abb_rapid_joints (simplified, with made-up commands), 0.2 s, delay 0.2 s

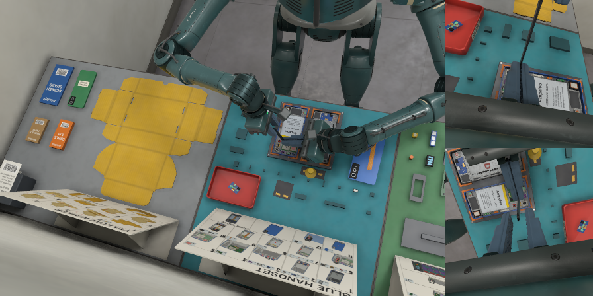R joints 71 32 -62 106 -97 96 -19, 437 -69 172, 2 26 -97, 100 -4 1, 20. L joints 47 32 -63 96 99 -50 -53, 438 -36 82, -4 -87 -50, -100 4 0, 1. Torso joints 377. Base. Camera 830 98 1178, -28 -27 -92, -24 95 -20
T_ROB_R: MoveAbsJ [70.6,31.9,-62.0,106.2,-97.0,96.4,-18.5], v10, fine, tool0;
T_ROB_R: g_MoveTo 20.0;
T_ROB_L: MoveAbsJ [47.2,31.9,-62.6,96.3,99.0,-50.4,-53.3], v10, fine, tool0;
T_ROB_L: g_MoveTo 0.9;
Set_torso [376.6];
Set_base [0.0,0.0,0.0];

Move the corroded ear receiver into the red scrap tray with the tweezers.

T_ROB_R: MoveAbsJ [70.4,31.8,-62.2,106.2,-97.4,96.1,-18.6], v10, fine, tool0;
T_ROB_L: g_MoveTo 0.2;
Set_base [0.2,0.0,0.0];
